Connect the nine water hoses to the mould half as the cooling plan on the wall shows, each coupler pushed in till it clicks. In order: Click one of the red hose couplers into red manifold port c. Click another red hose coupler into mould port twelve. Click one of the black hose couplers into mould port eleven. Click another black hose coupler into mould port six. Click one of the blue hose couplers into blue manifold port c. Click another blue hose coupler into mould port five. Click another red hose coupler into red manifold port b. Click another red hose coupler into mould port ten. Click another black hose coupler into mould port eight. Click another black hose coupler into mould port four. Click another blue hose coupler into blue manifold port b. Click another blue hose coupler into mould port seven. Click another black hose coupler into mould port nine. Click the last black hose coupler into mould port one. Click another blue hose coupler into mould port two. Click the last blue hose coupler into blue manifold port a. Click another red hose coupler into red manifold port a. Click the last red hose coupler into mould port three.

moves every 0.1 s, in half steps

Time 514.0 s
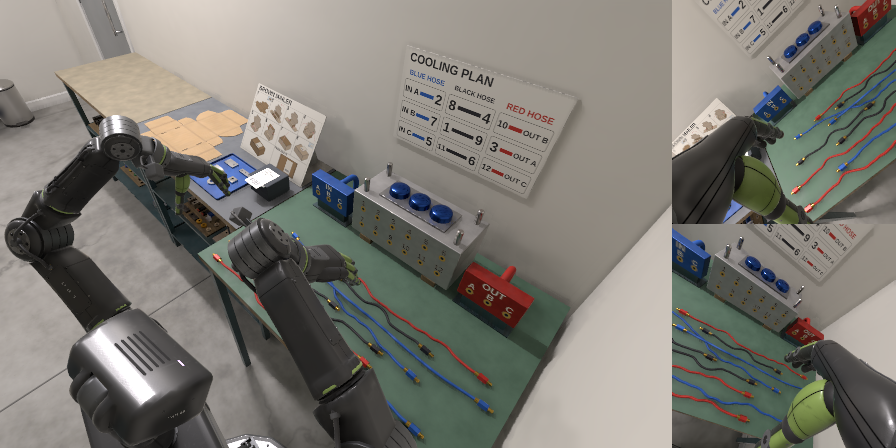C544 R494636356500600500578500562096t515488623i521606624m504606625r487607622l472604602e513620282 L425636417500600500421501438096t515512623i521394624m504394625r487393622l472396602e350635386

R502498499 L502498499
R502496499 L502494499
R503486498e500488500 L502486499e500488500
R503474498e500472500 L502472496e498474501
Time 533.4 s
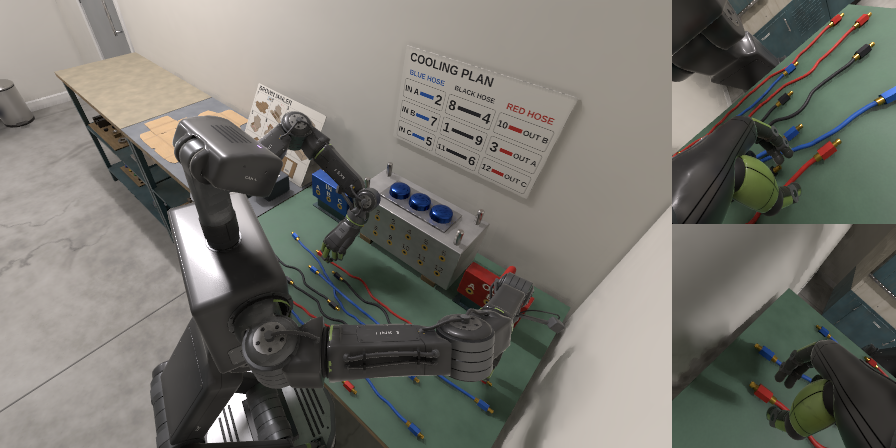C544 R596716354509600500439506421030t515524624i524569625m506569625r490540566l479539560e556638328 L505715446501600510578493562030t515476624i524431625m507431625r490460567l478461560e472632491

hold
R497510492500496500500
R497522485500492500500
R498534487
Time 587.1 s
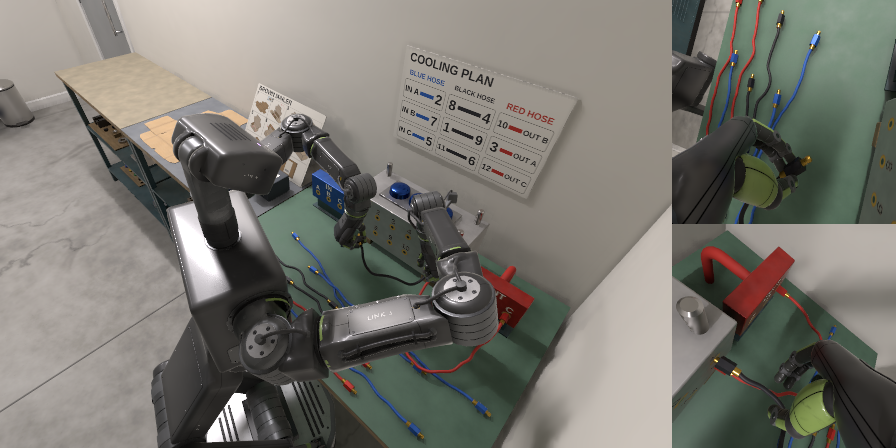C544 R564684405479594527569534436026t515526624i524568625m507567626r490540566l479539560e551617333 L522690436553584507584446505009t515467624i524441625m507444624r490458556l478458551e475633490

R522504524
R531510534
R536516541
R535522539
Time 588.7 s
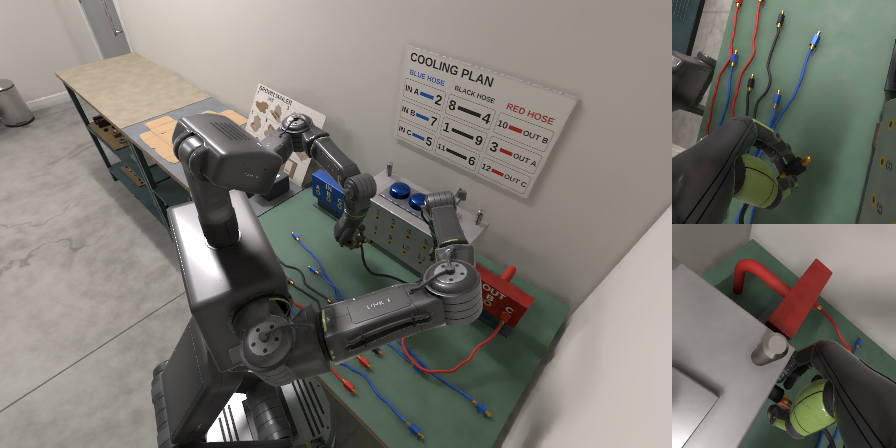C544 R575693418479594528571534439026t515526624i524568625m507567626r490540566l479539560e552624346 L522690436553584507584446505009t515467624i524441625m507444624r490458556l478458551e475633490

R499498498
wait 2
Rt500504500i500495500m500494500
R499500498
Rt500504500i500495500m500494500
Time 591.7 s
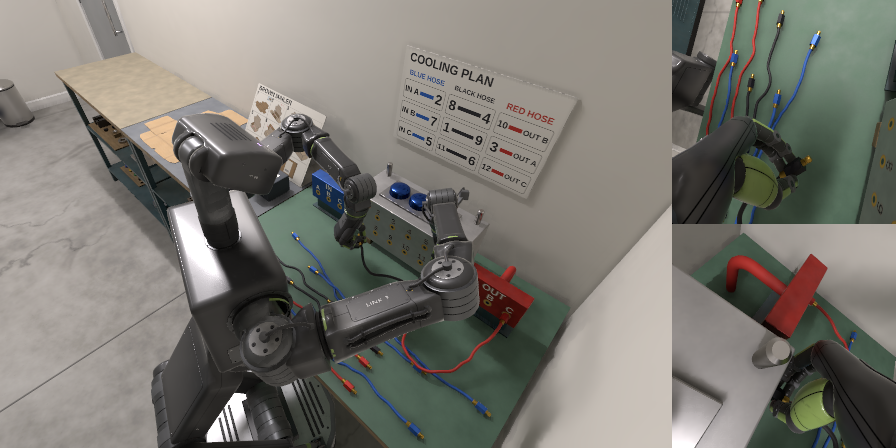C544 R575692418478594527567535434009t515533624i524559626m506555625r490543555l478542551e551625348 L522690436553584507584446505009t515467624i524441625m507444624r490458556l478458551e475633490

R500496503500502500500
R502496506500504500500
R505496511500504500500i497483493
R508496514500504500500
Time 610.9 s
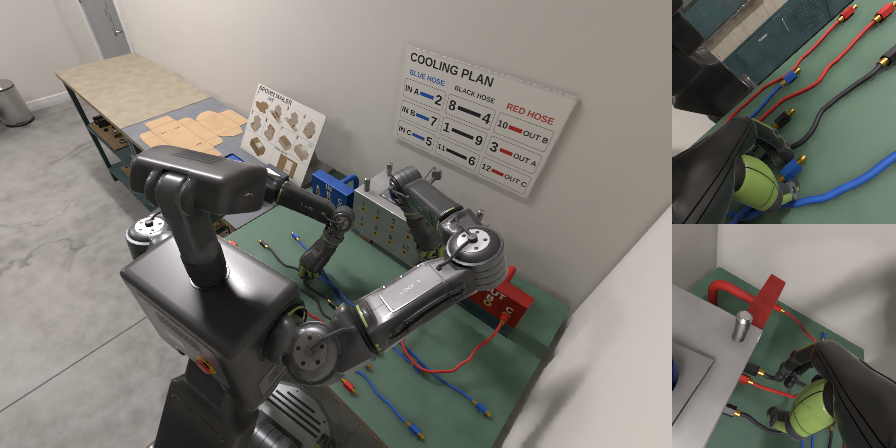C544 R564680419501598518565514425030t515524624i524569625m506569625r490540566l478539559e563615357 L487724435501600509579493560021t515471624i524435625m506435624r490459566l479461560e440654458

Lt500497500i500504500m500503501
Lt500501500i499500500m500504501
Lt500502500m500504501
Lm500504501
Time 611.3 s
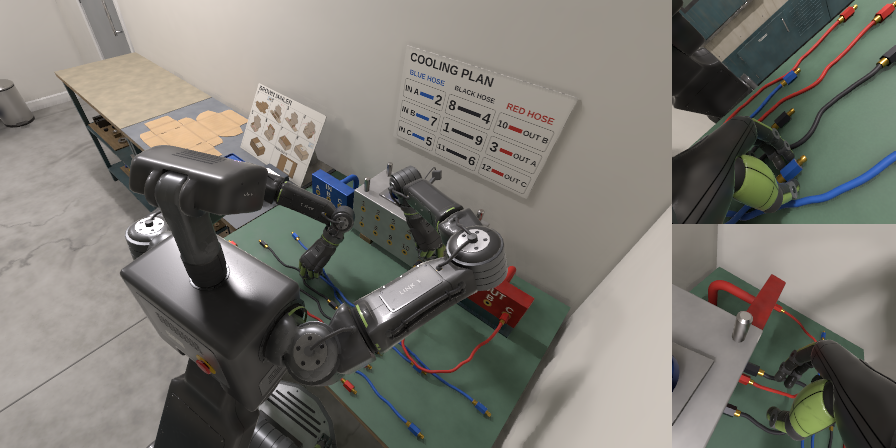C544 R564680419501598518565514425030t515524624i524569625m506569625r490540566l478539559e563615357 L487724435501600509579493560020t515472624i523436625m506440625r490459566l479461560e440654458

Lm500504500
Lm500504500
Li501500500m500504500
Lt501492498i500503499m500501499
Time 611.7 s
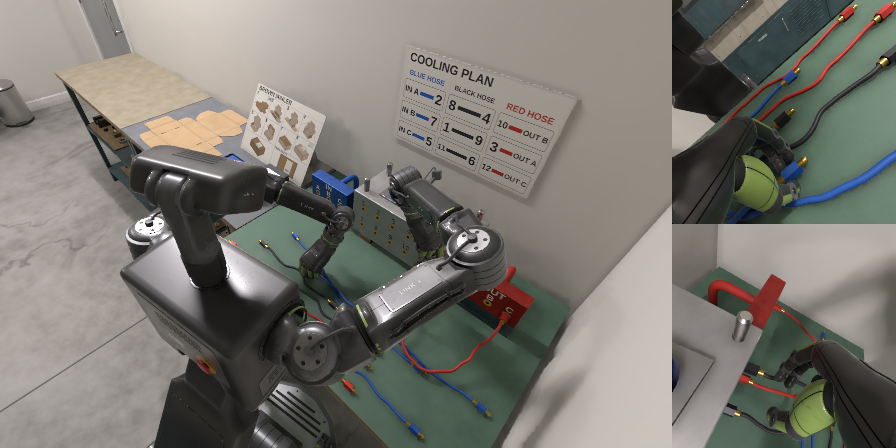C544 R564680419501598518565514425030t515524624i524569625m506569625r490540566l478539559e563615357 L487724435501600509579493560019t515473624i523435625m506443625r490459566l479461560e440654458

Lt502481494i499509497m500505497r500500498l500500498
Lt503471490i498514496m499510495r500500497
Lt502473490i498513496m499512494l501500497
Lm499513494r500500497l501500497
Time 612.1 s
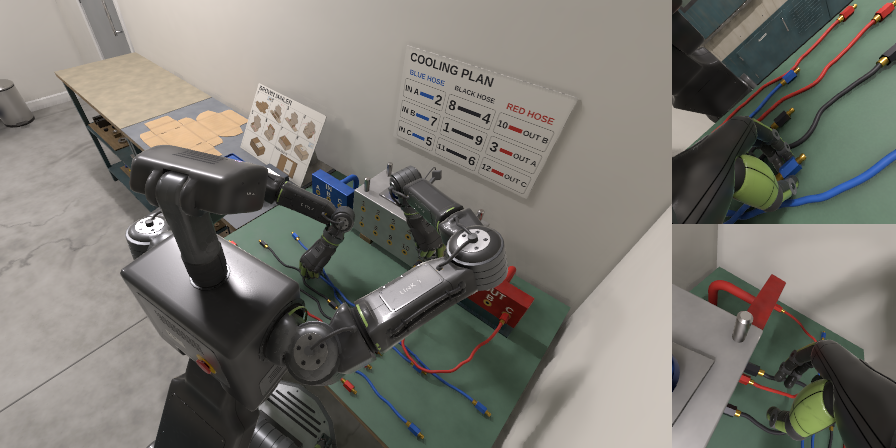C544 R564680419501598518565514425030t515524624i524569625m506569625r490540566l478539559e563615357 L487725435501600510579493560012t516468623i523439624m506443624r490460563l479461557e440654458

Li499512496r500500497
Lm499513494l500500498
Lr500500497l500500498
hold
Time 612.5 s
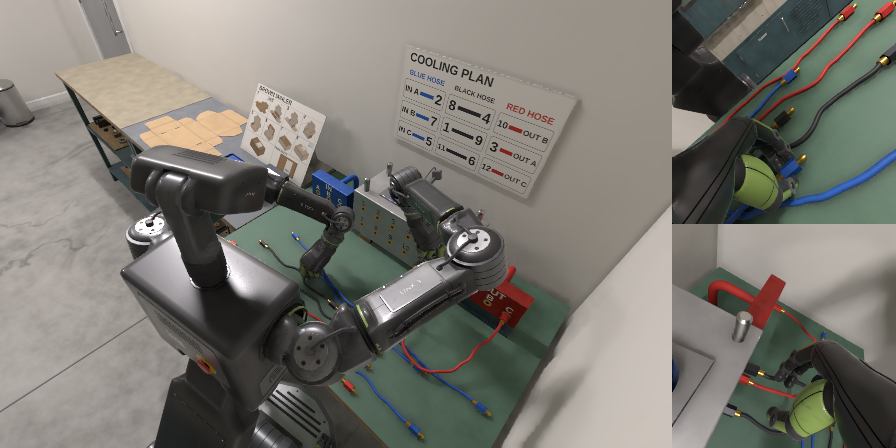C544 R564680419501598518565514425030t515524624i524569625m506569625r490540566l478539559e563615357 L487725435501600510579493561011t516468624i523440624m505444624r490460560l479461555e440654458

Lr500499497l500499498
hold
hold
Lr499499498l500499498
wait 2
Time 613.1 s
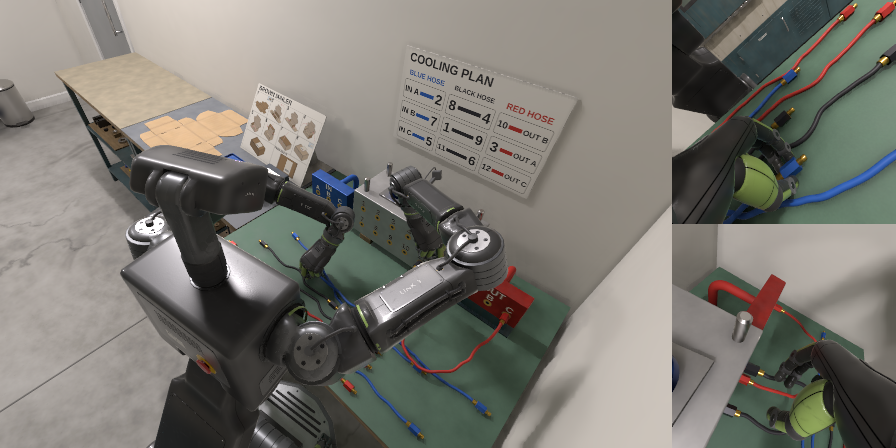C544 R564680419501598518565514425030t515524624i524569625m506569625r490540566l478539559e563615357 L487725435501600510579493561011t516468624i524440624m505444624r490459557l479459552e440654458

L497498500500500500500
Lt501474489r500498499l500499500
hold
hold
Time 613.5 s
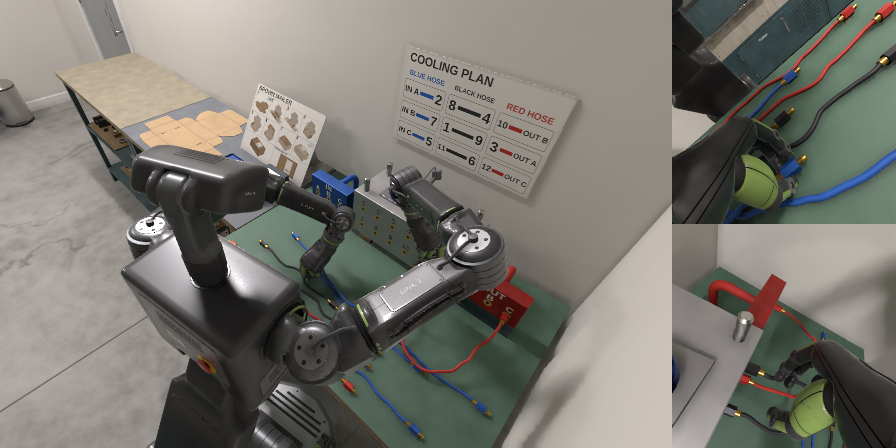C544 R564680419501598518565514425030t515524624i524569625m506569625r490540566l478539559e563615357 L487725435501600509579493561011t516468623i524440624m505444624r490457556l478458551e440654458

Lt500481493i498508497m500510496
Lt500493498i499503499m500503499r500501500
Lt500501500i500499500m500499500
Lt500503500i501497500m500497500
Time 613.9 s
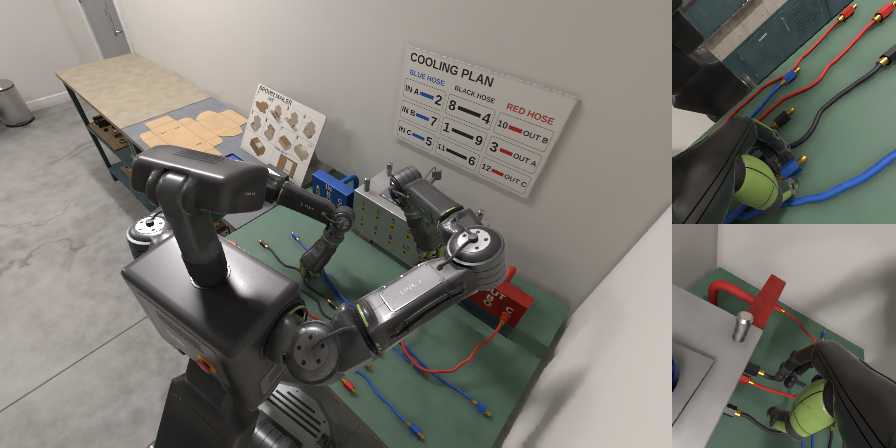C544 R564680419501598518565514425030t515524624i524569625m506569625r490540566l478539559e563615357 L487725435501600510579493561013t515470624i523439624m505443624r490457556l478458551e440654458

Lt500504500i501495500m500495500
Lt500506500i500491501m501488501r500500503l500501501
Li500491501m501486501r500501504l501503504
Li500492501m502487501r500502507l501502506
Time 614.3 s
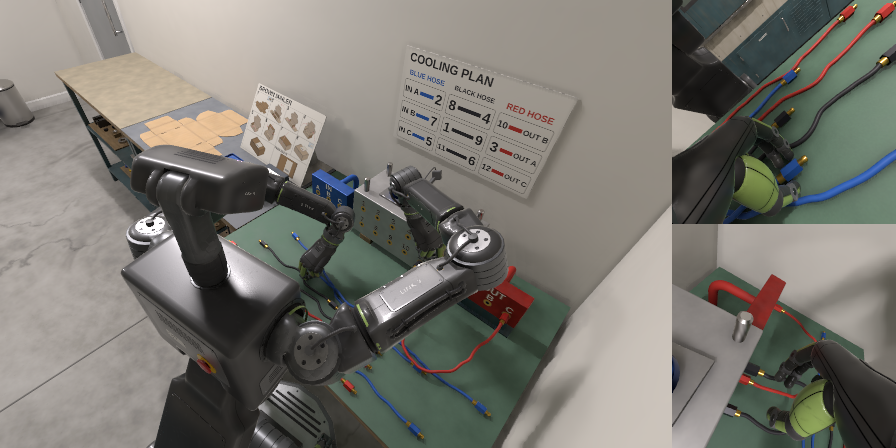C544 R564680419501598518565514425030t515524624i524569625m506569625r490540566l478539559e563615357 L487724435501600510579493561027t515475624i524432625m505434624r490458558l478459552e440654458

Lt500501500i500493500m502490501r500500504l501501504
Li500495501r500500503l500500502
L497498500m501495502r500500502l500500502
L497488500m500497502r500500502
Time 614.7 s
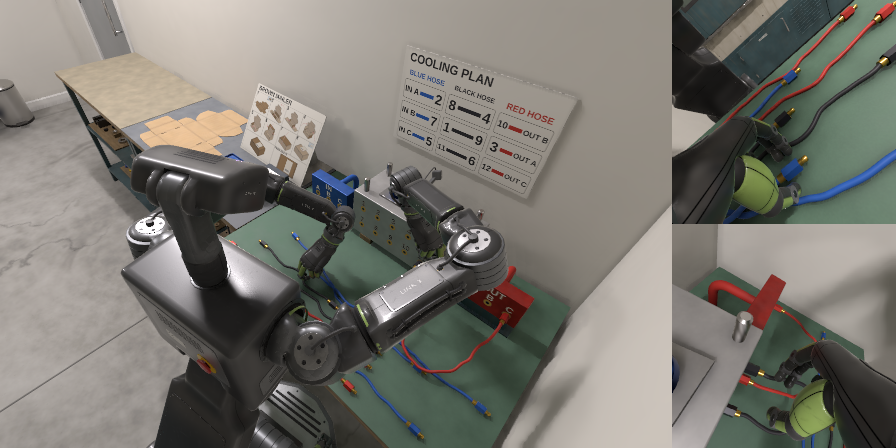C544 R564680419501598518565514425030t515524624i524569625m506569625r490540566l478539559e563615357 L487724435501600510579493561034t515476624i524427625m507427624r490459562l478460556e440654458

L500476500m500499502r500500502
L503464500i500504499m499504500r500500502l500500502
L504460499i500505499m499505499
L504466499m499505499r500501501
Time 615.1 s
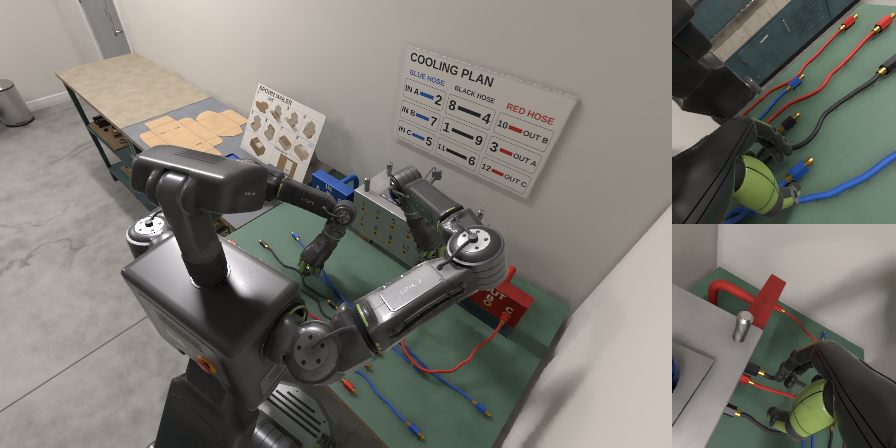C544 R564680419501598518565514425030t515524624i524569625m506569625r490540566l478539559e563615357 L488719436501600510579493561034t515476624i524427625m507427626r490459565l478460559e440650459

L504474499i500502500r500501501
L504486499
L500494500
L497498500
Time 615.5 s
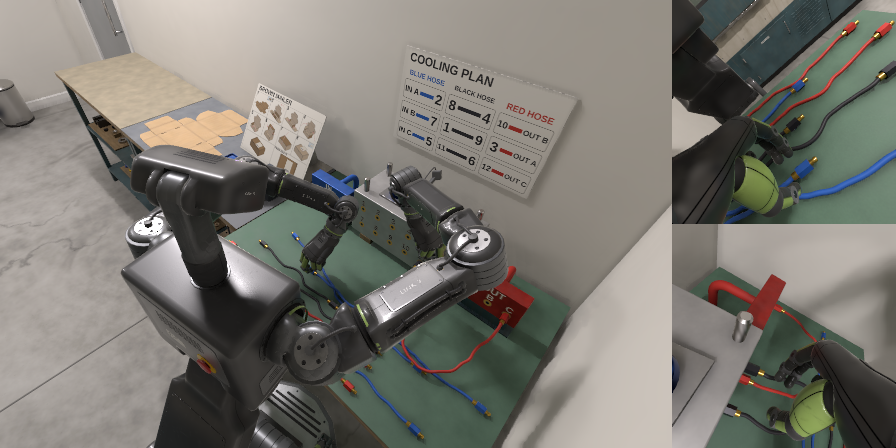C544 R564680419501598518565514425030t515524624i524569625m506569625r490540566l478539559e563615357 L489715436501600510579493561031t515476624i524430625m506431625r490460566l478460560e441649459

hold
L496500498t500498500i500502500m500502500
L492510496500498497500t500495499m500503499r500500499l501500499
L485524493t500498500m500502500r499500500l501501500
L487534495502498499500t500494499i500503499m500504499r500500499l501500499
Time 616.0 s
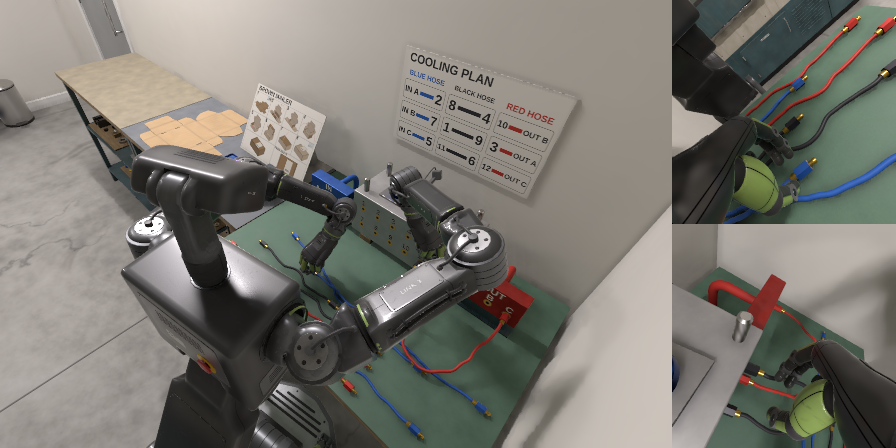C544 R564680419501598518565514425030t515524624i524569625m506569625r490540566l478539559e563615357 L488716435502599510579492561026t515473623i524432625m506433625r490460566l479460559e439650459

L493540497t500501501i500501500m500500501r500500501l500500501
L497534500t500496499i500503499m500502499r500500499l500500499
L499524498t500503501i500498501m500498501r500500501l500500501
L499512498i500499501
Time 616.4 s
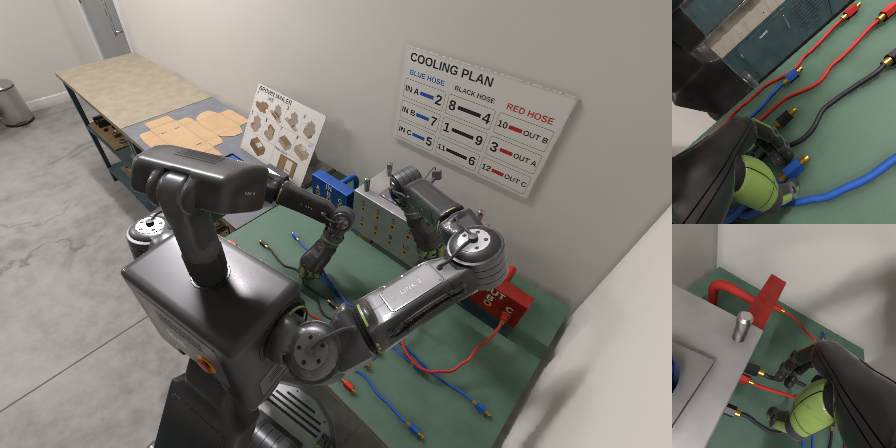C544 R564680419501598518565514425030t515524624i524569625m506569625r490540566l478539559e563615357 L487724435502599510578492562021t515471623i524434625m506435624r490460566l479461559e440654459

Li500498501
Lm500497502
Li500497501m501496502
Lt500495500i500503500m500502501
Lm500503501
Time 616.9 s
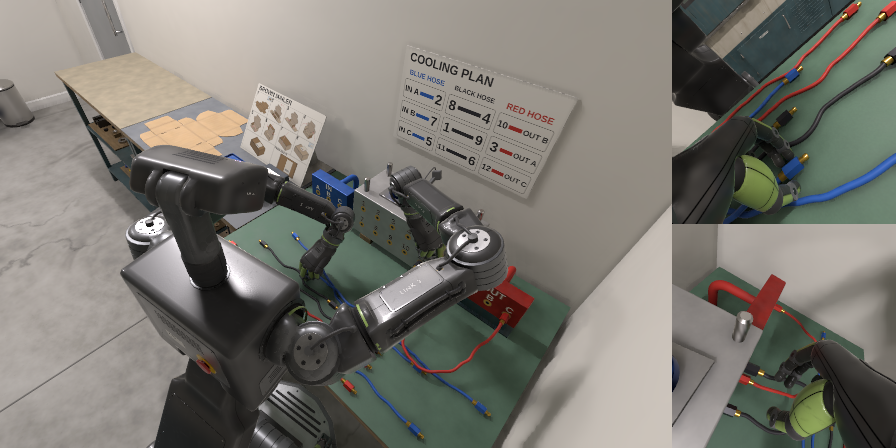C544 R564680419501598518565514425030t515524624i524569625m506569625r490540566l478539559e563615357 L487724435502599510578492562023t515473624i524435625m506435624r490460567l479461560e440654458

Lt500495500i500504500
Lt500498500i500504500m500503501
Lt500501500i500499500m500503501
Lm500504501
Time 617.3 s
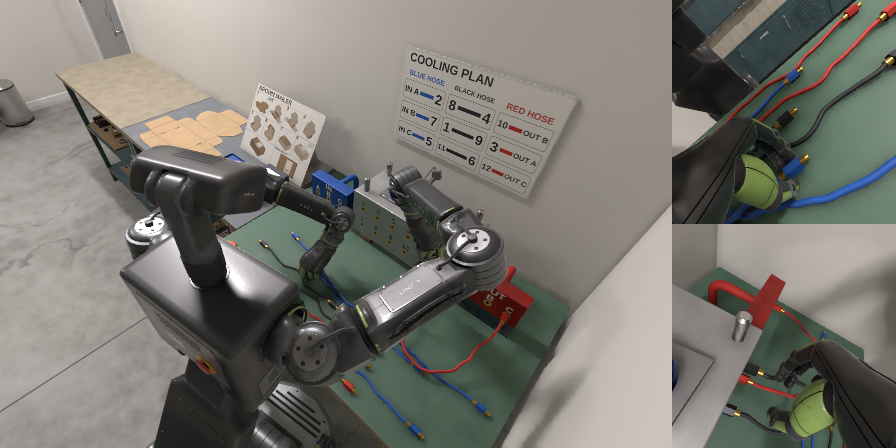C544 R564680419501598518565514425030t515524624i524569625m506569625r490540566l478539559e563615357 L487724434502599510578492562018t515470625i524437626m506439625r490460567l479461560e440654458

Lm500504501
Lm500501501
Lt501488497i499505499m500502499r500500498l500500499
Lt502476492i498510497m500506496r500500497l500500497
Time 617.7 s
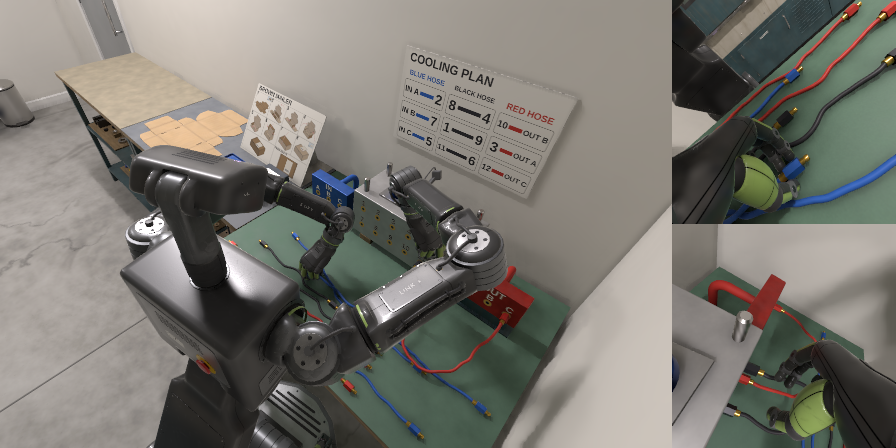C544 R564680419501598518565514425030t515524624i524569625m506569625r490540566l478539559e563615357 L487724435502599510578492562017t516471624i524436625m506442625r490460566l479461560e440654458

Lt503469488i498515495m499511494l501500497
Lt502475490m499512494r500500497
Lt502475490r500500497l501499497
Lt502475489
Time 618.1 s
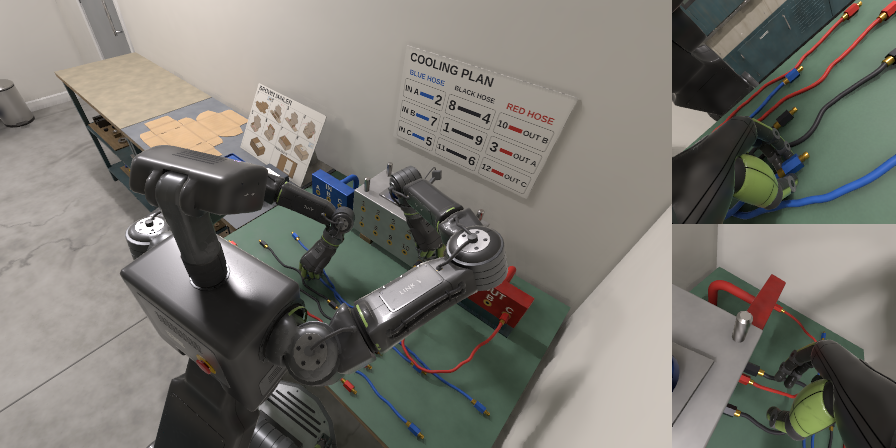C544 R564680419501598518565514425030t515524624i524569625m506569625r490540566l478539559e563615357 L487725435502599510578492562010t516465623i524438624m505443624r490460563l479460556e440654458

Lt502474489r500500497
Li498514496m500512495r500500497l500500498
hold
Lr500499497l500500498
